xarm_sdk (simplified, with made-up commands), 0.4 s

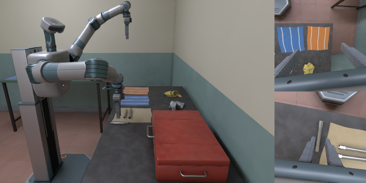R 508 -102 63, 0 0 -100, -2 100 0, 30. L 518 547 568, -3 21 -98, -14 97 21, 128. Base. Camera 685 -1274 625, -4 95 -31, 100 4 -1
right.set_servo_cartesian([507.5, -102.4, 63.4, 180.0, 0.2, -179.0])
right.set_gripper_position(202)
left.set_servo_cartesian([518.3, 547.2, 568.3, 168.0, -0.1, -172.0])
left.set_gripper_position(850)
base.move(0.0, 0.0, 0.0)

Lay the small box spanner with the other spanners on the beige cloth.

right.set_servo_cartesian([508.4, -105.1, 32.6, 180.0, 0.1, -179.1])
left.set_servo_cartesian([518.5, 547.2, 568.2, 168.0, -0.2, -172.0])
base.move(0.0, 0.1, 0.0)
